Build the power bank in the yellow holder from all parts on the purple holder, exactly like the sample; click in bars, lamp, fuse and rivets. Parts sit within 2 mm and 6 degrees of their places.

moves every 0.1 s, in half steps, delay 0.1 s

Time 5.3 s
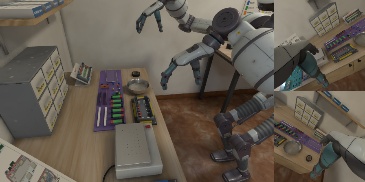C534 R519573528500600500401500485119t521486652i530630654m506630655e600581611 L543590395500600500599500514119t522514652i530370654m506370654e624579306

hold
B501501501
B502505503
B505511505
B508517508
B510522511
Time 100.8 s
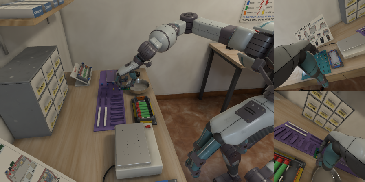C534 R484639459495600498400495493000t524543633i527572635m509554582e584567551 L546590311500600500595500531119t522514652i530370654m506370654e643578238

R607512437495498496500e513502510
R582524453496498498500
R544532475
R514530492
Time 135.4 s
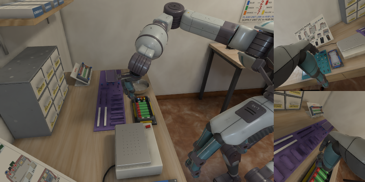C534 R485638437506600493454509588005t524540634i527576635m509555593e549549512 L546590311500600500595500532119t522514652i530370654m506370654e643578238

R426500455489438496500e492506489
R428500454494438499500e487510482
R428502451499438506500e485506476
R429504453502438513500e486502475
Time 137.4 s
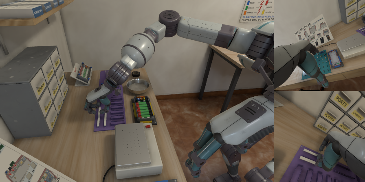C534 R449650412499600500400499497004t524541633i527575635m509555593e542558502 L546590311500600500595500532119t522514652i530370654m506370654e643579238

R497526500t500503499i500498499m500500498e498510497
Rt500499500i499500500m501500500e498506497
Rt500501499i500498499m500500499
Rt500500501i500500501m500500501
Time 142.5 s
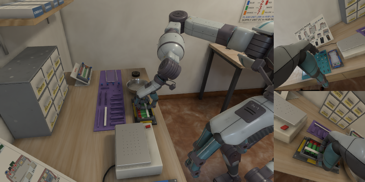C534 R511649424504600501400504498000t524543634i528573635m509554586e563562533 L546590311500600500595500532119t522514652i530370654m506370654e643578238

R464452495500500503500m500500504e497482492
R427450490e486478481
R391466485499498506500m500500501e473478468
R368484482500498507500t500501500e462488456
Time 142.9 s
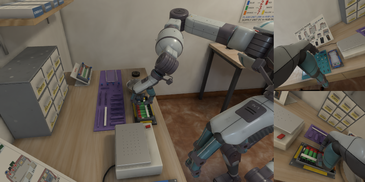C534 R503641423503600501400503498001t524543634i527574635m509554592e562558531 L546589311499600500595501532119t522514652i530370654m506370654e643578238

R358498482499498508500e455494444
R356502481499500508500e455500444
R362506484499500508500e457504442
R376512485499500508500e458508441
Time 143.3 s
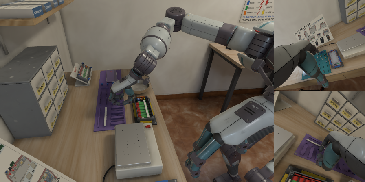C534 R475639418499600500400499497000t524543633i527574635m509554592e553556520 L546590311500600500595500532119t522514652i530370654m506370654e643579238

R417522490e471510462
R461532494499500506500m500500501e487518482
R490524500e495512496
R498510501
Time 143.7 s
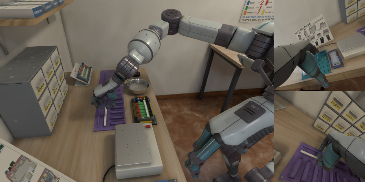C534 R457643416496600500400496497000t524544633i527574635m509554593e547558511 L546590311500600500595500532119t522514652i530370654m506370654e643578238

hold
hold
hold
hold
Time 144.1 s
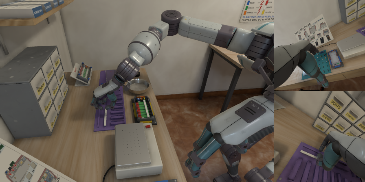C534 R457644416495600500400495497000t524544634i527574635m509554593e547558511 L546590311500600500595500532119t522514652i530370654m506370654e642579238

hold
R500512500
R500524500
R500540500
R500548500
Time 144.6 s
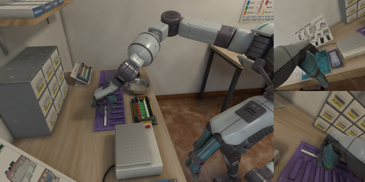C534 R457647416495600500400495497000t524544634i527574635m509554593e547560511 L546590311500600500595500532119t522514652i530370654m506370654e642579238

R503544500e494512492
R501528502e496506495
R500512500
hold
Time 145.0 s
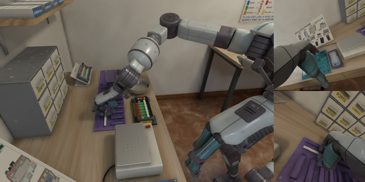C534 R457655416495600500400495497000t524544634i527574635m509554593e546562509 L546590311500600500595500532119t522514652i530370654m506370654e642579238

hold
hold
Rt500502500i500498500
Rt500505500i501495500
hold
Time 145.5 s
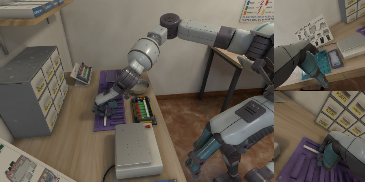C534 R457655416495600500400495497000t524545633i527573635m509554593e546563509 L546590311500600500595500532119t522514652i530370654m506370654e642579238

Rt500504500i501495500
Rt500501499i500498499m500500499
Rt500503497i500497497m500500496
R500498500t501503497
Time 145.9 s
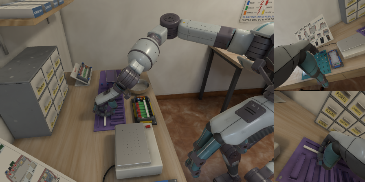C534 R457655416495600500400495497000t524546634i527570636m509554593e546563509 L546590311500600500595500532119t522514652i530370654m506370654e642579238

R500482500t501505498i501496498m500500496
R503462500m500500496
R522442503
R546432508m500500496e525470534 Le500502500
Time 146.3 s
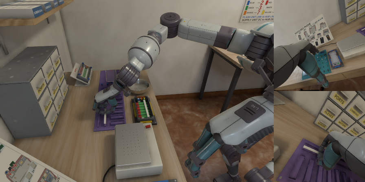C534 R457650416495600500400495497000t524546634i527571636m509554587e546562510 L546590311500600500595500532119t522514652i530370654m506370654e642579238

R578440514e536472548
R604460519m500500496e543484558
R628482524e552498569
R636494525e553506567
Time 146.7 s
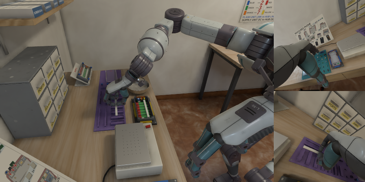C534 R475639419494600500400494497000t524546634i527571636m509554583e553557520 L546590311500600500595500531119t522514652i530370654m506370654e642580238

R636504525m500501499e551512561
R624512522e543512548
R582524513
R539532506
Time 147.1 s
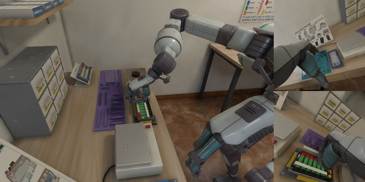C534 R501640424494600499400494497000t524546634i527571636m509555581e564559533 L546590311500600500595500531119t522514652i530370654m506370654e642579238

R511526502
hold
hold
hold
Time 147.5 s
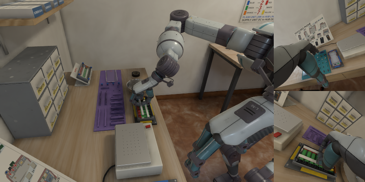C534 R503644425495600500400495497000t524546634i527571636m509555581e564561534 L546590311500600500595500532119t522514652i530370654m506370654e642580238

hold
hold
R499512498500502497500
R500522500501504494500
R500526500501504494500
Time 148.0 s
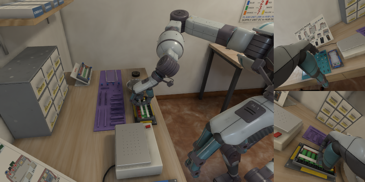C534 R504645425496600500400496497000t524546634i527571636m509555581e564561534 L546590311500600500595500531119t522514652i530370654m506370654e642580238

R498524501
R500516500
hold
hold
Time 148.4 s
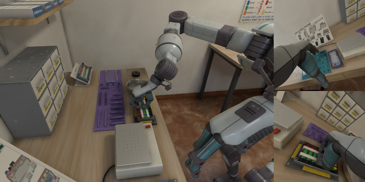C534 R504649425498600500400498499000t524546634i527571636m509555581e563563533 L546590311500600500595500532119t522514652i530370654m506370654e642580238

hold
hold
Rt500502499i500498499
Rt500499500i500501500
hold
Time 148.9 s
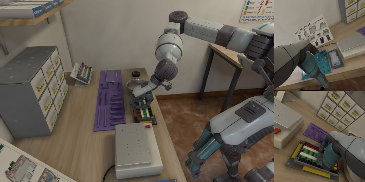C534 R504649425498600500400498499000t524546634i527571636m509555581e563563533 L546590311500600500595500532119t522514652i530370654m506370654e642580238

Rt500499500
Rt500497500i500502500m500499504
Rm500500507
Rm500499509
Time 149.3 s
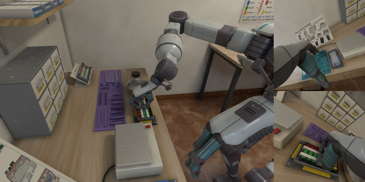C534 R504649425498600500400498499000t524545634i527572636m509555582e563563533 L546590311500600500595500532119t522514652i530370654m506370654e642580238

hold
R500492500
R500478503
R499468526500496500500e529492528
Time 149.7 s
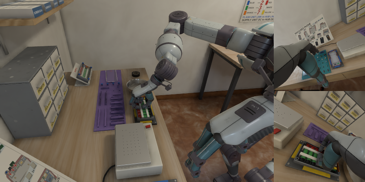C534 R504648425498600500400498499000t524543634i527573636m509554591e563562533 L546590311500600500595500532119t522514652i530370654m506370654e642580238

R501466562500490497500i499500500m500500501e562498556
R503468590500486497500m500500502e588510577
R505470599500486497500e598532584
R503474583499488498500e587536565
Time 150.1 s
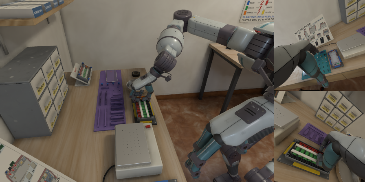C534 R504642435499600501400499493000t524543634i527573636m509554592e573563543 L546590311500600500595500531119t522514652i530370654m506370654e642580238

R502484556499492498500t500500499e560526543
R500492530499494498500e531516522
hold
hold
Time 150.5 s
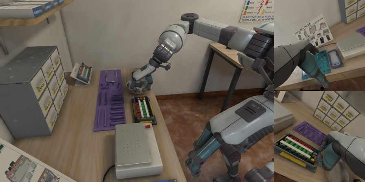C534 R504638448500600500401500486000t524543633i527573636m509554593e587568553 L546590311500600500595500532119t522514652i530370654m506370654e642579238

hold
hold
Ri500501500
Rt501495507i499507508m499501507
Rt500481517i499524518m498504526
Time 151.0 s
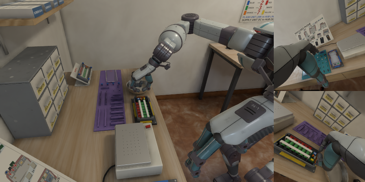C534 R504638448500600500401500486000t524543633i527573636m509554593e587568553 L546590311500600500595500532119t522514652i530370654m506370654e642579238

Rt499461520i502542518m497531552
Rt500457512i505541508m500569551
Rt499465502i506526500m502563532
Rt498481497i506512498m503542507
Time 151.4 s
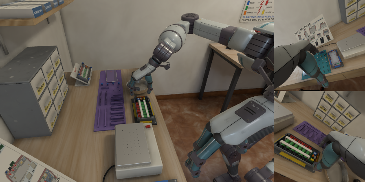C534 R504638448500600500401500486091t524500654i529620656m507602653e587568553 L546590311500600500595500532119t522514652i530370654m506370654e642579238

Rt498491498i504507499m502517500
Rm500508499
hold
R504502499497500500500t500508501i500495501m500497499
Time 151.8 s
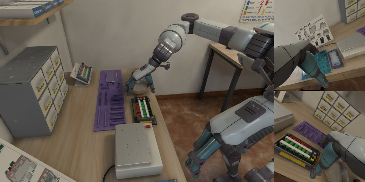C534 R504638448500600500401500486119t522486652i534629654m509630655e587568553 L546590311500600500595500532119t522514652i530370654m506370654e642579238

R515504496492500499500t500512502i500492501m500493500
R527506492483500498500t500513501i500490500m500490500
R537506490473500498500t499507500i500495498m500489500
R540508490472500496500m500489500
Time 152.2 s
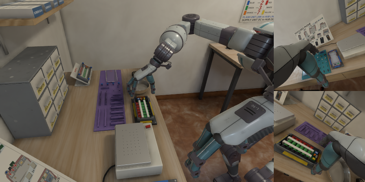C534 R507639447501600494401500486103t522498654i534618657m509623655e590570555 L546590311500600500595500532119t522514652i530370654m506370654e642579238

R535508494475500496500t500503500m500495500
R525506494483500498500t500503500i500497500m500497500
R512504496492500499500t500503500i500498500
Rt500501500
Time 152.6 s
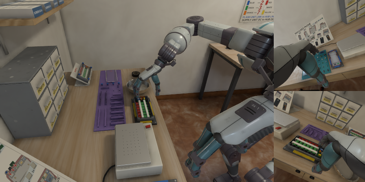C534 R514640445503597478401500486092t521502653i533615654m509614655e599574560 L546589311500600500595500531119t522514652i530370654m506370654e642579238

Rt500501500i500499500m500499500
hold
Ri500499500
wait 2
R499508498
R500518497
